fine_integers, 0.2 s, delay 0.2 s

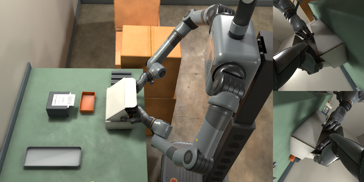R 517 -74 99, 99 10 -9, -9 99 8, 7, tips 16 29 123, 24 52 123, 6 54 123, -13 42 57. L 490 119 97, 98 20 -9, -21 97 -8, 0, tips 17 -35 122, 24 -48 124, 6 -52 123, -13 -57 120. Base. Camera 346 978 1332, 6 -64 -77, -99 -13 3
51700,-7396,9870,-160,16641,1329,713,1590,2919,12316,2392,5162,12338,560,5403,12348,-1350,4222,5671,48971,11912,9676,-2385,16425,918,0,1672,-3496,12228,2358,-4834,12415,560,-5227,12336,-1348,-5695,12017,0,0,0

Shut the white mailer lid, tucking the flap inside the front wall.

47411,-7882,10216,-160,16643,1319,2288,1707,2726,12318,2492,6562,12438,560,6603,12448,-1330,4003,6587,48948,12027,9290,-2313,16514,984,0,1883,-4808,11771,2258,-3132,11614,560,-5328,12336,-1348,-5595,12017,-2,0,-2
